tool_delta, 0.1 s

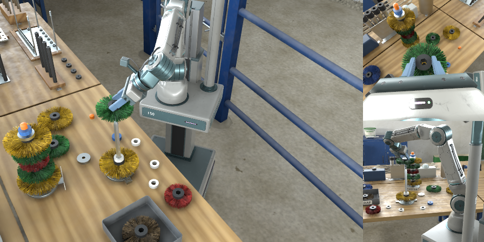R -189 803 1018, -70 71 6, 7 -1 100, 42. Base. Camera 1944, 3 65 76, 100 -5 0

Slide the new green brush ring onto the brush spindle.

R496500504500500500490 B500500500
